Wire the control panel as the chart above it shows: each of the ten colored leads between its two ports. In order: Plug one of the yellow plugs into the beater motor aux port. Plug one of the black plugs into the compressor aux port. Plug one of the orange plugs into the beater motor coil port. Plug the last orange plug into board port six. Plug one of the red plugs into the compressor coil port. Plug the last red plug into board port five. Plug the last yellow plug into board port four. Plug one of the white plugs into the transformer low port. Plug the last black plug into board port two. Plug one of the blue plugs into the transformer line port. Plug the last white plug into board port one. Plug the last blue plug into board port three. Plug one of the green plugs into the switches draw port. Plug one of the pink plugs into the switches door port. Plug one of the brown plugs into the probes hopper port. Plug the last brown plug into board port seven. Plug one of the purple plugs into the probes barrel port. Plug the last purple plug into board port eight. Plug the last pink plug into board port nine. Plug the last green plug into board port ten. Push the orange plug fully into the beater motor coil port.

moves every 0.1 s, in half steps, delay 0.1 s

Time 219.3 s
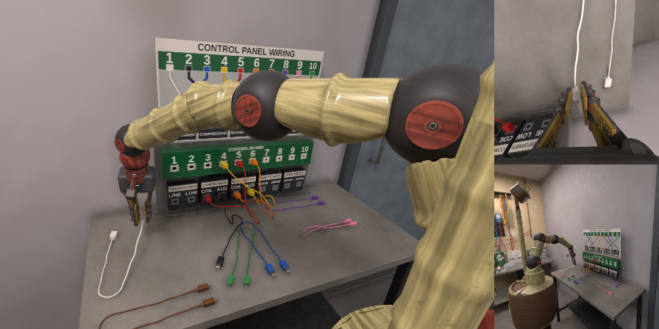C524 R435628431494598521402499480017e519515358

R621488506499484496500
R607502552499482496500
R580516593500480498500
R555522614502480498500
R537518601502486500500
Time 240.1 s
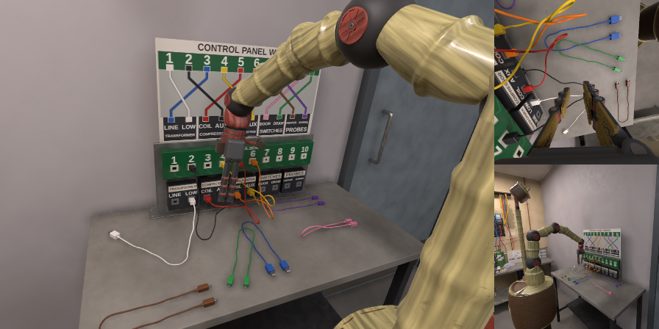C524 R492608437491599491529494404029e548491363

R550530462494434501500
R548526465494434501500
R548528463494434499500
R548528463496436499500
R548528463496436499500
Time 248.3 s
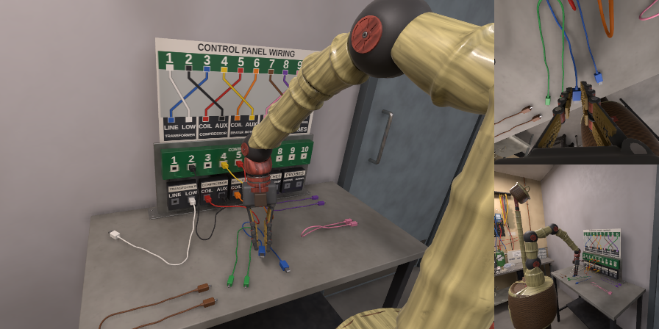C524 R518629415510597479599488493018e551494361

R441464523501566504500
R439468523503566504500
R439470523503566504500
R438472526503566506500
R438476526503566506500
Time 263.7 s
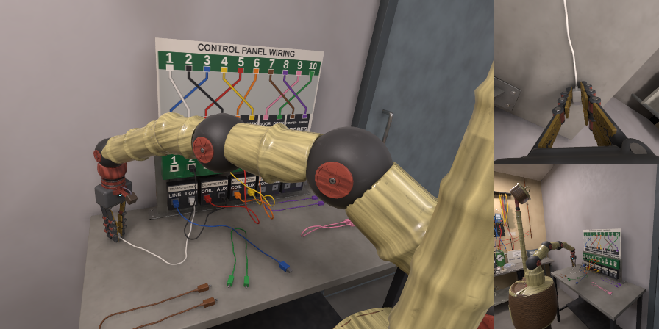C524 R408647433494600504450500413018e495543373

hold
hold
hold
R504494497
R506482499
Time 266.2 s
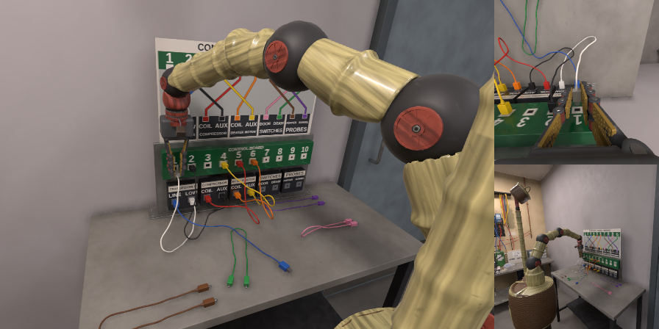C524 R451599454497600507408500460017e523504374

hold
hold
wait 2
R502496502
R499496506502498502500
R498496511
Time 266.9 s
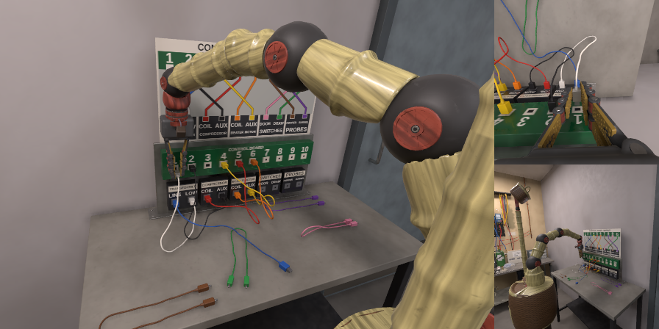C524 R451599455497600507409500459017e523504375

R500496510
R499496508
R499496508
R497496509
R497496509
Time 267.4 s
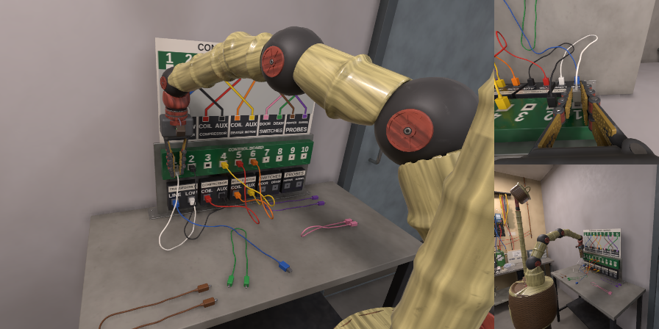C524 R450599458497600507409500459018e522506376

R498496511
R498498513
R496496513
R496496513502500502500
R495494515
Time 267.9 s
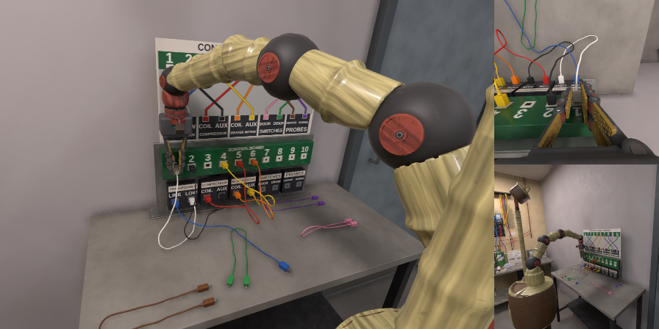C524 R449599459497600507409500459017e521508378

R493494520505500503500
R492492522
R493490520507500503500
R492490522509500504500
R491488526
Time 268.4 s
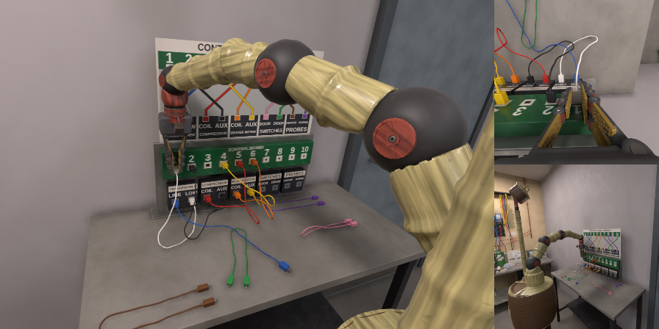C524 R448599460498600506409500459017e519511380

R502498502500500500500
hold
hold
hold
hold
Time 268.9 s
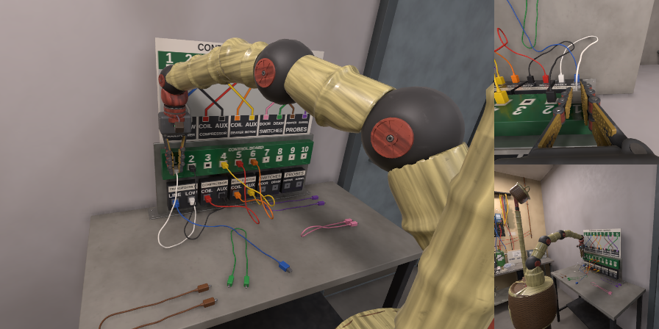C524 R448599460498600505409500458017e519511380

hold
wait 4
R502498500502502500510
R503494495502502500511
R506486491
R511474482500504502500
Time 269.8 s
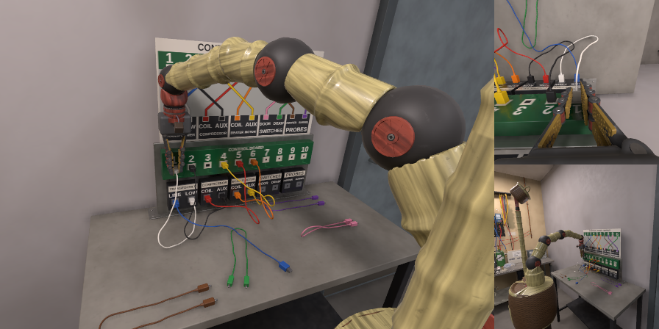C524 R448598460498600506409501459019e520509379

R524460467500516502500
R540454454500532502500
R556468451500548500500
R567490453500558500500
R574510458498564500500
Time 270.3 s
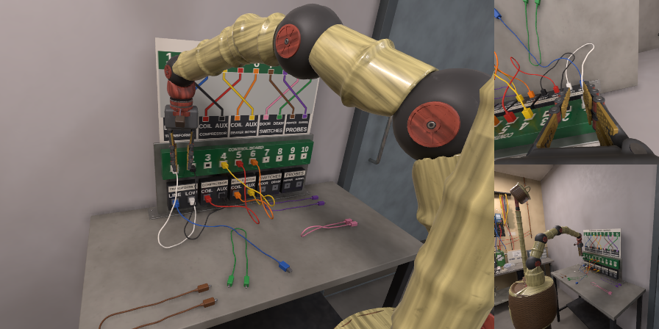C524 R459591450499600507401500490029e529496369

R574518460498566500500
R572524462500564500500
R573528464500564500500
R573530464500564500500
R573532466498566500500
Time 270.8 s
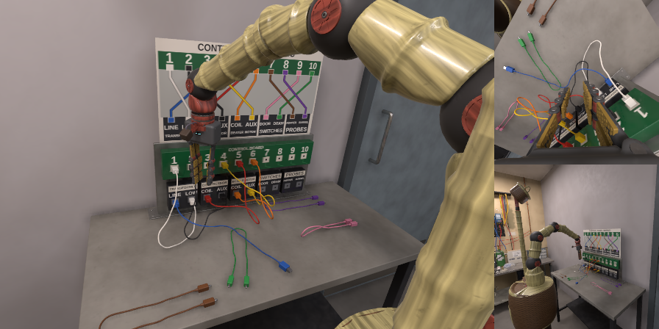C524 R476598442502600507409499541029e537489363

R571534467498566500500
R572534469500564500500
R571532467500564498500
R571532467500564498500
R571534467500566500500
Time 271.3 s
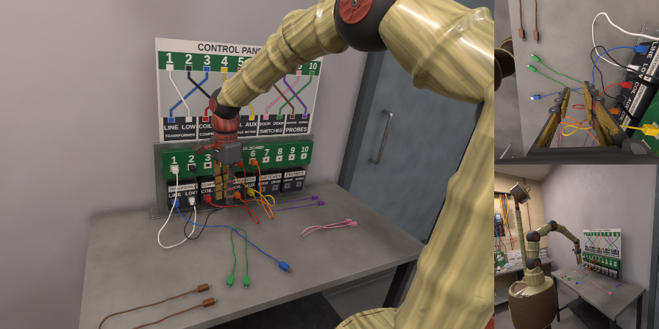C524 R495608433506600504452499588029e546485357

R573534466500566500500
R571534467498564500500
R572534469500564500500
R571534467500564500500
R571534467500564500500
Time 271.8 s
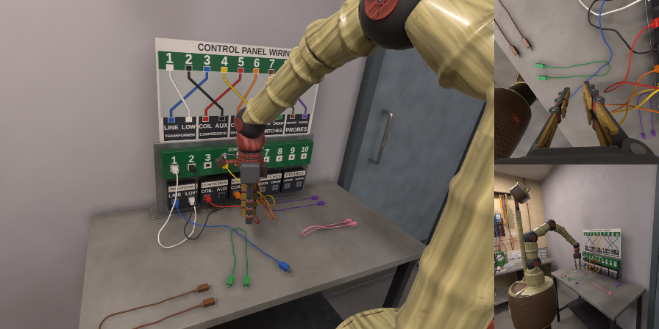C524 R512617426506600501503499600029e552484355

R569534467500564500500
R571538467498566498500
R570538469498566498500
R566542470500562500500
R555540476502548500500
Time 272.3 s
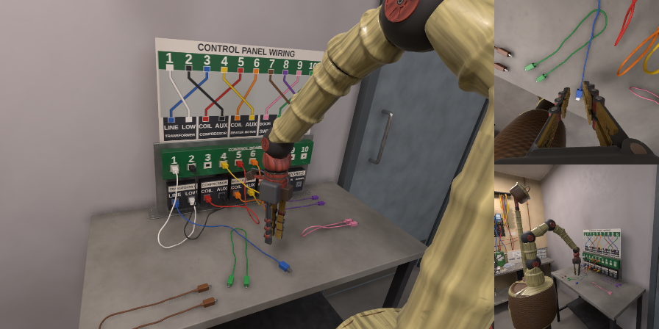C524 R529628418506600496558500582029e558484354

R545538478500534500500
R528530487500518500500
R515524493500508498500
R506512497
R502504498
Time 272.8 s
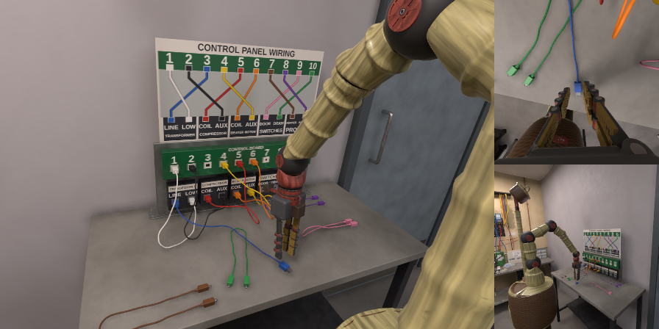C524 R537637414505600495575500567029e561487356

hold
R504498499
hold
hold
hold
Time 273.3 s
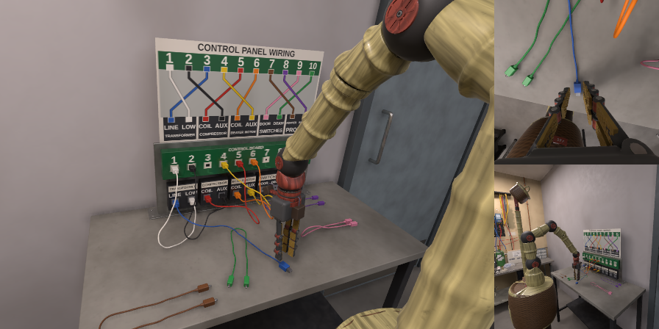C524 R537637414505600495574500567029e561487356

R502496498
R500496498
hold
hold
R502498498
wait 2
R502500500
R504504499500500502500
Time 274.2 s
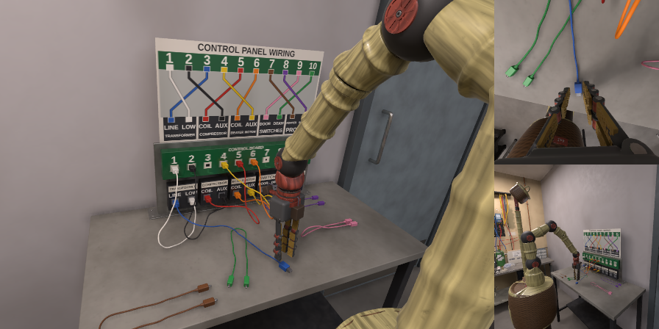C524 R537637414505600495574500567029e561488356

R504512501503500504500
R506518501503498504500
R504524501
R504528501502500502500
R502526500
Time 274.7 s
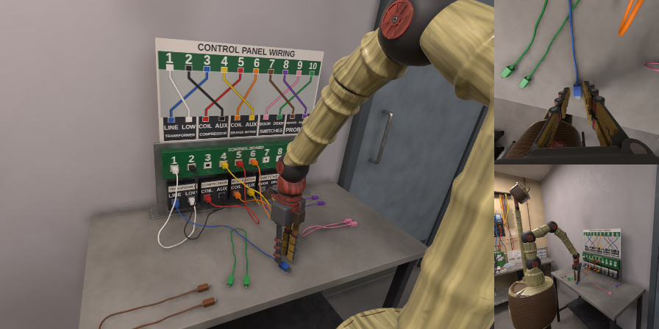C524 R537641414504600496574500568029e560490358

R504520497
R502510500
R502506500500500502471
hold
hold
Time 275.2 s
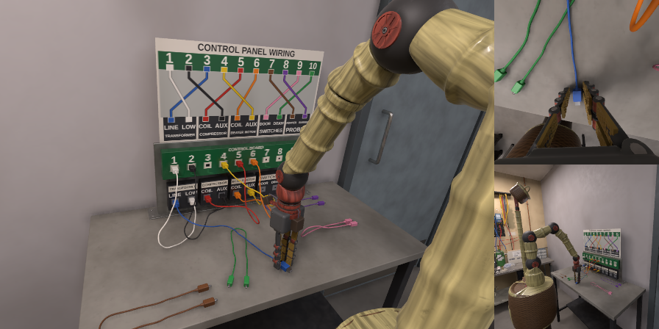C524 R537647415503600497574500567029e560492361

hold
hold
hold
hold
hold
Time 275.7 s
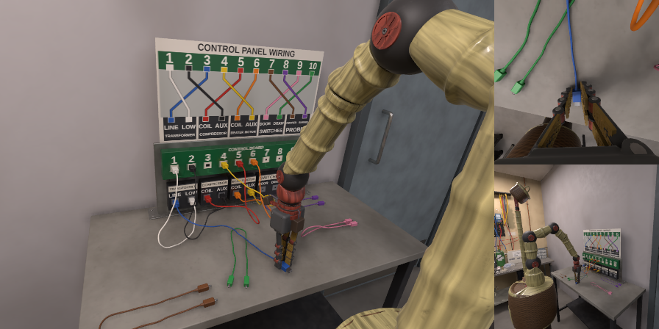C524 R537647415503600497574500567018e560492361

R502494498
R502484500
R501468504500496500500
R492452514500482500500
R484442523500466500500
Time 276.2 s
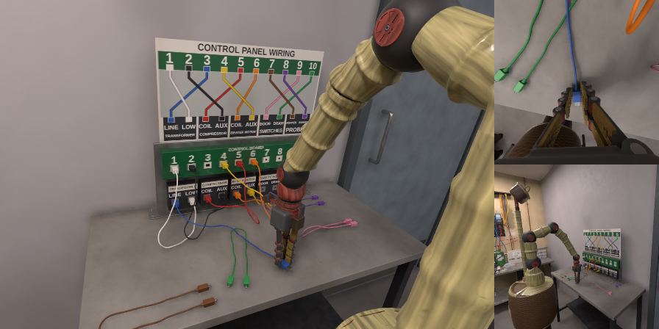C524 R537643415503600497572500569017e560490359

R477440533500450498500
R476444537500440498500
R475446539500436498500
R475446539500436500500
R473446540500436500500
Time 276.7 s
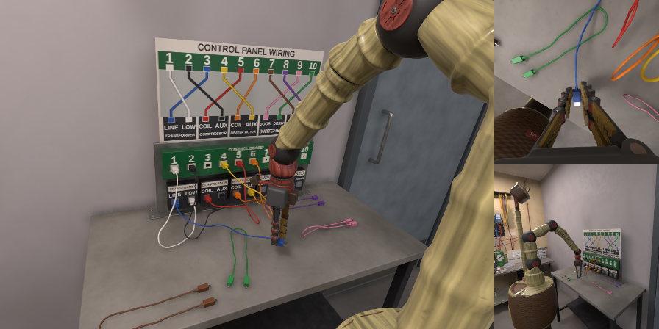C524 R531630423505600498537500593017e559486358

R473448540500436500500
R473448540500436500500
R473448540500436500500
R471448542500436500500
R471450542500436500500
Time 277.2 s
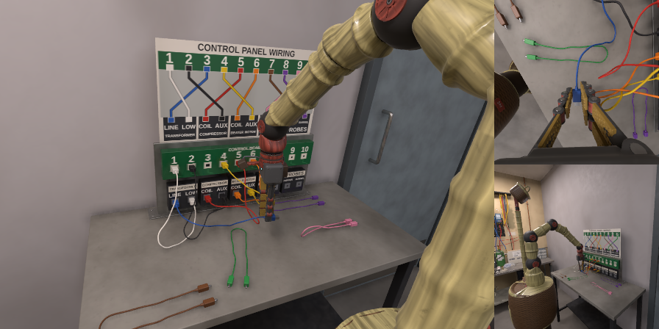C524 R524617434505600501480500598017e557484359

R469452542500434500500
R467454541502434500500
R462456539502436500500
R459460540502436500500
R455464541502436500500
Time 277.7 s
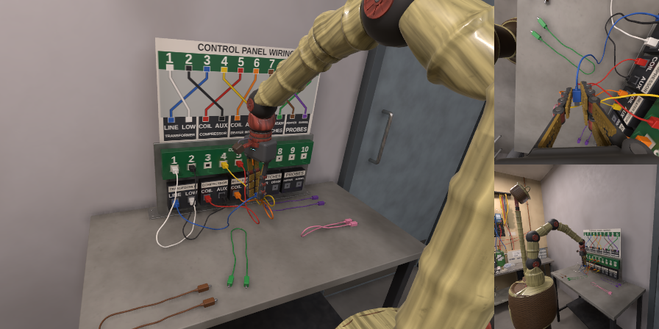C524 R513605446504600504425500566017e553484363

R452470539500436500500
R450474538500436500500
R446478536502436500500
R443482533502434502500
R441486531502434502500
